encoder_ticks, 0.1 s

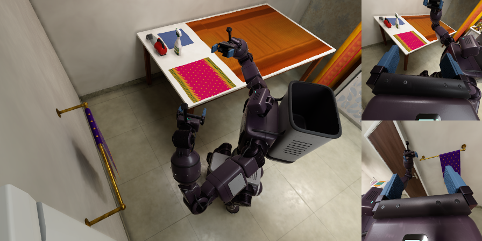R joints 38 79 19 131 -57 30 11, 399 -222 1505, 39 90 19, 92 -36 -17, 94. L joints 58 64 7 110 -43 72 -13, 446 233 1487, 0 -99 -15, -100 -1 8, 94. Torso joints 264. Camera 383 812 2215, 11 -57 -81, -96 -28 7
2476,2948,2269,3540,1398,2388,2170,94,2712,2774,2128,3297,1564,2862,1897,94,264

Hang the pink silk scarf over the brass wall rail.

2449,2931,2203,3538,1456,2246,2119,94,2712,2773,2127,3297,1564,2862,1896,94,263
